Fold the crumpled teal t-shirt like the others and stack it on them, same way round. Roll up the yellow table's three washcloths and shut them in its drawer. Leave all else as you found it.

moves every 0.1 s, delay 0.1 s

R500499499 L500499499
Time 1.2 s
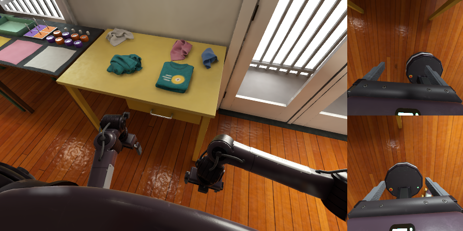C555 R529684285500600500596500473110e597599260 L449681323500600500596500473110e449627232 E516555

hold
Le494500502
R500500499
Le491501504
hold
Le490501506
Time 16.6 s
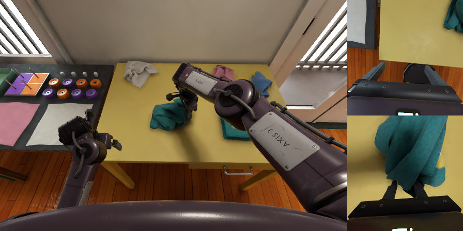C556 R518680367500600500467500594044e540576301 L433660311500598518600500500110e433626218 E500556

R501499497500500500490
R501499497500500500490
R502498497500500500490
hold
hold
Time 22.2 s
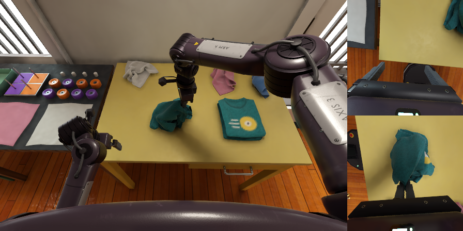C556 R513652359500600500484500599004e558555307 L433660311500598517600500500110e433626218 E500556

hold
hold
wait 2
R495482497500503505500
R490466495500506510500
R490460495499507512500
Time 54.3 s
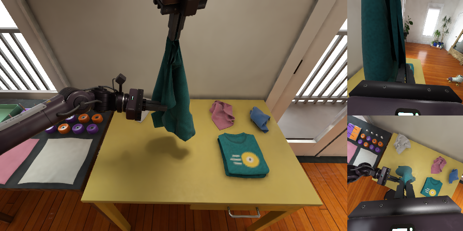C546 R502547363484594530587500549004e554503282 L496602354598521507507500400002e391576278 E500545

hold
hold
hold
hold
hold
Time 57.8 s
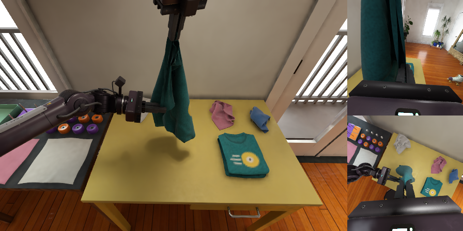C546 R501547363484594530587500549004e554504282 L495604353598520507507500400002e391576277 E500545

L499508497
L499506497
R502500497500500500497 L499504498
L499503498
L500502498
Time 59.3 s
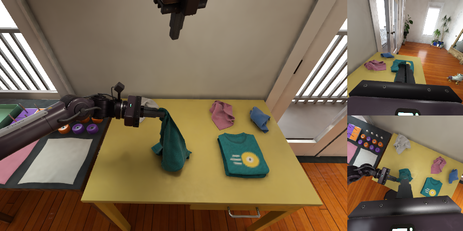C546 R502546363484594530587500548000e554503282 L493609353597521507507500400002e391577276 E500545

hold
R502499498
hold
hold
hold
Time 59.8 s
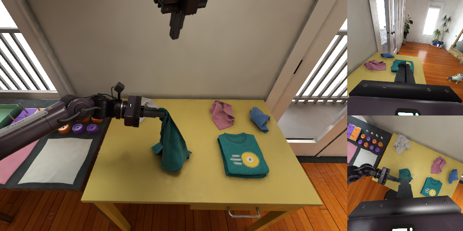C546 R502546363484594530587500548000e554503282 L493609353597521507507500400002e391577276 E500545

hold
hold
hold
hold
hold
hold
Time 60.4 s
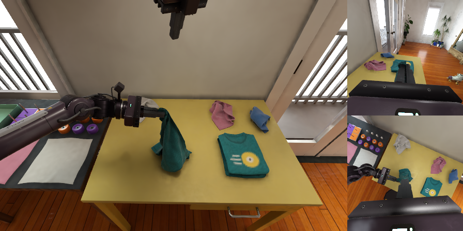C546 R502546363484594530587500548000e554503282 L493609353597521507507500400002e391577276 E500545

R512506496503498502510e530500499 L500493500500497502500
R523512494507495505513e559499496 L500487501499495503500
R529513492508494507500e564506495 L502484500499494504500
R528513492507494507520e555512495 L503484500500494504500
R525514493507494506500 L499484501500493504500
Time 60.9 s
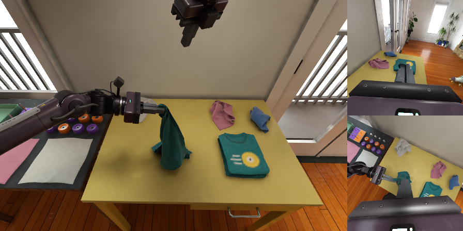C546 R512552361473588538583501555007e580505279 L493603354595526515516500401002e388575274 E500545

R522513494508494505519 L496485502499493503500
R522513494508495506500 L497486502499494503500
R523513493507495506507 L498485501500494504500
R525513493507494506500 L500484501500494504500
R526513493507494506507 L500484500499494503500
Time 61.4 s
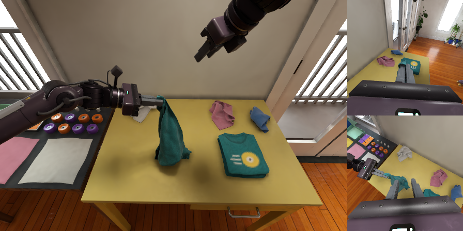C546 R523559359461580546577501563033e601514274 L492596355591533525527500404002e386572272 E500545

R526513493507494505500 L500484501499493503500
R523514493507494505500 L499484502499493504500
R516517493506494506500 L501482502498491504500
R509520493504493506500e517521487 L503478503497489504500
R506522493504492505500 L504477504497488505500
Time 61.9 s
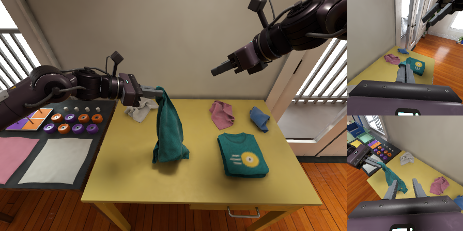C546 R535569355446568550568501573040e621531262 L492585357583541539543499410002e385567273 E500545

R505522493504492505500 L504476504496488505500
R506523493503492506500 L505476504496488504500
R506522493503492506500 L505477504496488505500
R507522493504492505500 L504477504496488505500e514480518
R506521493504492505500 L504476503497488505500
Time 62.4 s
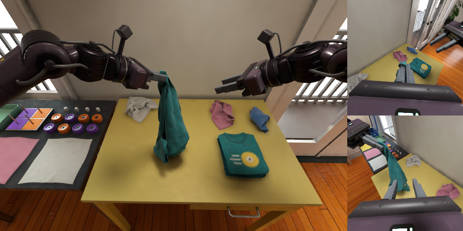C546 R538580353433559545557502582040e626541257 L494574360569550552561497421002e389561279 E500545

R506521493504492506500 L504476503497488505500
R506522493504492506500e504510495 L503476503496487504500
R506522492503492505500 L503477503496487504500
R506522492503492505500 L503477503496488505500
R506522492504492506500 L503477502496488505500
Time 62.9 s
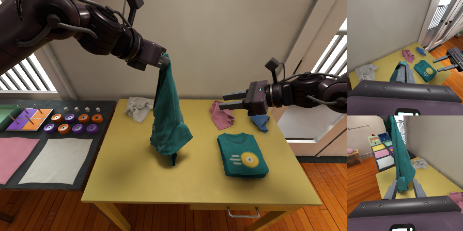C546 R541594349421549537543501590040e629549253 L496562362551559562578498438002e398549288 E500545

R506520493504493505500 L503477502497488504500e526470510
R503512495502496503500 L501485500498493503500e516479504
L499494499
hold
hold
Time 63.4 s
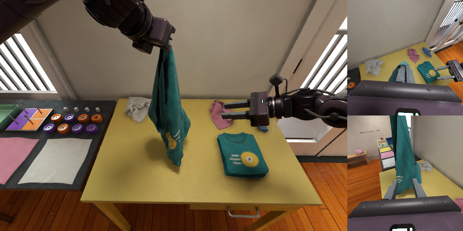C546 R543600347415542533536500593040e629552252 L497554363539565565586500448002e407537292 E500545

hold
hold
L500499498501499500500
R499499499
hold
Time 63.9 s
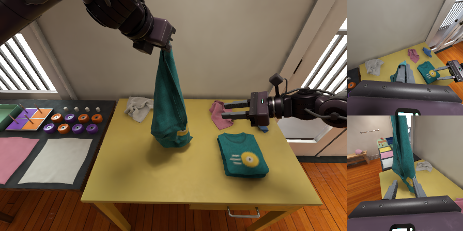C546 R543600347415542533536500593040e629552252 L498554363539564566586500449002e408537292 E500545

R498499499
hold
R499499499
hold
hold
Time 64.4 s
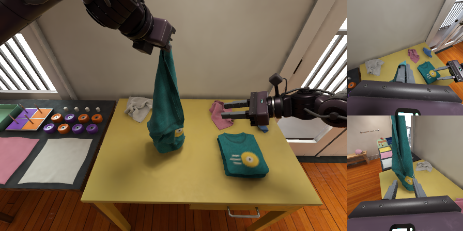C546 R543600348415542533536500593040e629552252 L497554363539564566586500449002e408537292 E500545

hold
hold
hold
hold
hold
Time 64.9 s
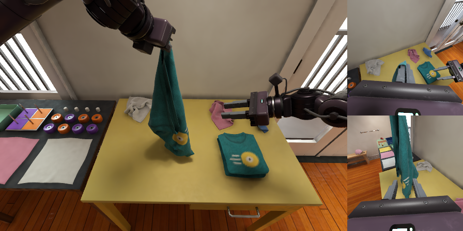C546 R543600348415542533536500593040e629552252 L497554363539564566586500449002e408537292 E500545

hold
hold
hold
hold
hold
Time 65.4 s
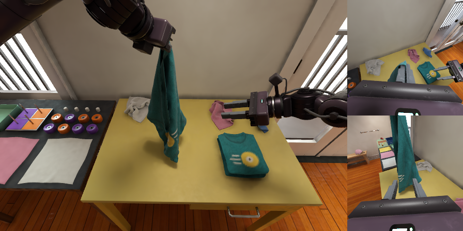C546 R543600348415542533536500593040e629552252 L497554363539564566586500449002e408537292 E500545

hold
hold
hold
hold
hold
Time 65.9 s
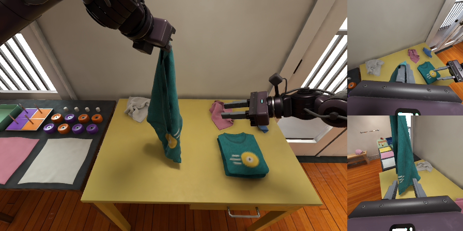C546 R543600348415542533536500593040e629552252 L497554363539564566586500449002e408537292 E500545

hold
hold
hold
hold
hold
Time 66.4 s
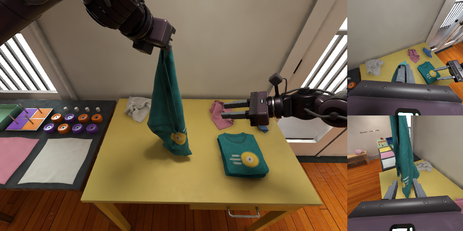C546 R543600348415542533536500593040e629552252 L497554363539564566586500449002e408537292 E500545

hold
hold
hold
hold
hold
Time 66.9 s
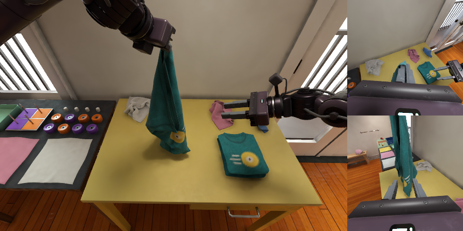C546 R543600348415542533536500593040e629552252 L497554363539564566586500449002e408537292 E500545

hold
hold
hold
hold
hold
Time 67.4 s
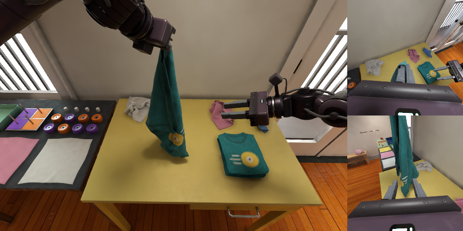C546 R543600348415542533536500593040e629552252 L497554363539564566586500449002e408537292 E500545

hold
hold
hold
hold
hold
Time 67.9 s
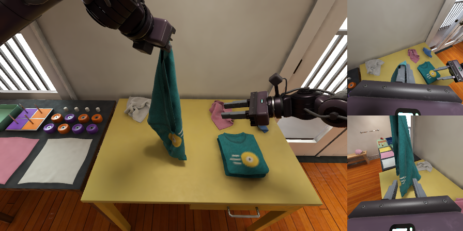C546 R543600348415542533536500593040e629552252 L497554363539564566586500449002e408537292 E500545

hold
hold
hold
hold
hold
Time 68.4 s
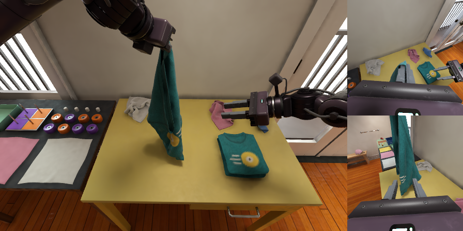C546 R543600348415542533536500593040e629552252 L497554363539564566586500449002e408537292 E500545

hold
hold
hold
hold
hold
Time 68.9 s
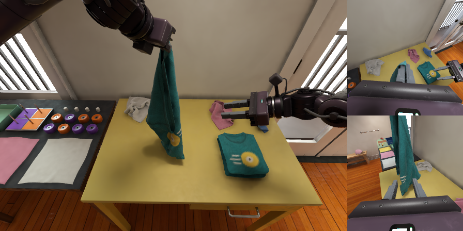C546 R543600348415542533536500593040e629552252 L497554363539564566586500449002e408537292 E500545

hold
hold
hold
hold
hold
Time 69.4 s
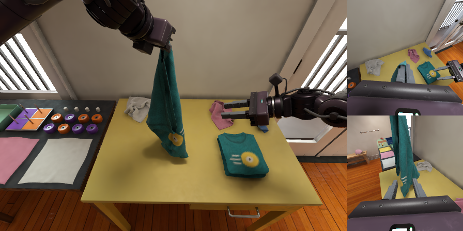C546 R543600348415542533536500593040e629552252 L497554363539564566586500449002e408537292 E500545

hold
hold
hold
hold
hold
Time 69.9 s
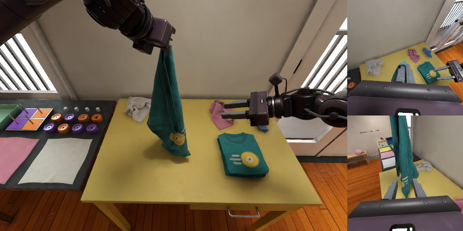C546 R543600348415542533536500593040e629552252 L497554363539564566586500449002e408537292 E500545

hold
hold
hold
hold
hold
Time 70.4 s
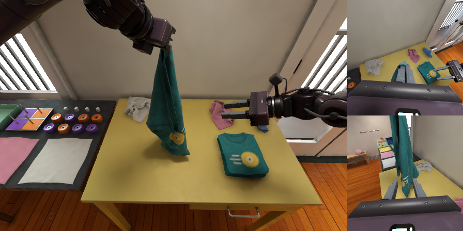C546 R543600348415542533536500593040e629552252 L497554363539564566586500449002e408537292 E500545

hold
hold
hold
hold
hold
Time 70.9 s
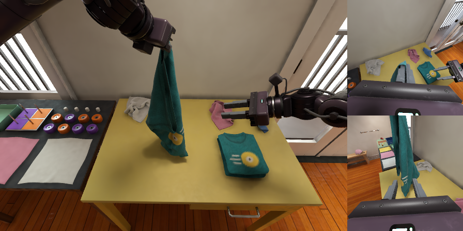C546 R543600348415542533536500593040e629552252 L497554363539564566586500449002e408537292 E500545

hold
hold
hold
hold
hold
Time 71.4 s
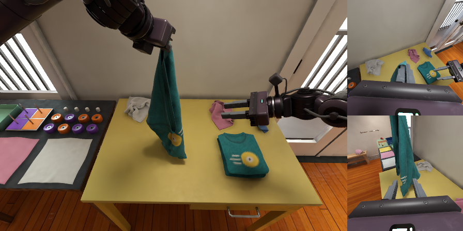C546 R543600348415542533536500593040e629552252 L497554363539564566586500449002e408537292 E500545

hold
hold
hold
hold
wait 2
R494513494499502498500
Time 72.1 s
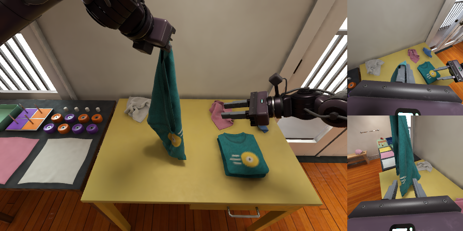C546 R543600348415542533536500593040e629552252 L497554363539564566586500449002e408537292 E500545

R490527490498504496500
R488532489498505495500
R488532488498506495500
R488533488498506496500
R489532489498506496500
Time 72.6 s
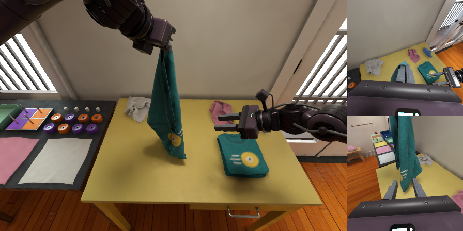C546 R538615343422549538544501590040e629555253 L497554363539564566586500449002e408537292 E500545

R489532489498506495500
R489532488497505495500
R489532488497505496500
R489531488498506496500
R488531488498506495500
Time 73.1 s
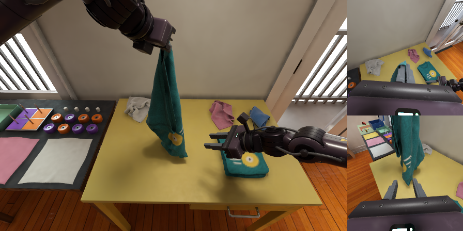C546 R532634337430557543553501585040e627558259 L497554363539564566586500449002e408537292 E500545

R489529489498505495500
R493518493
R498505497500501499500
hold
hold
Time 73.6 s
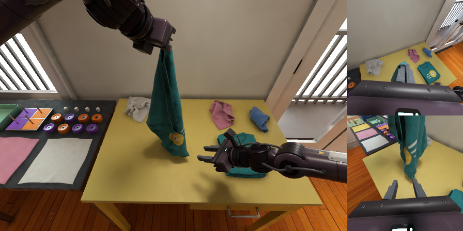C546 R529644334436562546558500581040e625561263 L498554363539564566586500449002e408537292 E500545

R493491504501496504497
R485483509503492507500
R483481510504490508500 L499500499
R483480510504490508500
R483480510503490508497
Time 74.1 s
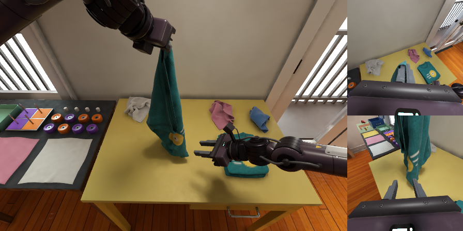C546 R524638337427554541550501587038e624561265 L498554363539564566586500449002e408537292 E500545

R483480510503490509497
R484481509503490509500
R485480509504490508500
R484480509504490508500
R484480509504490508500
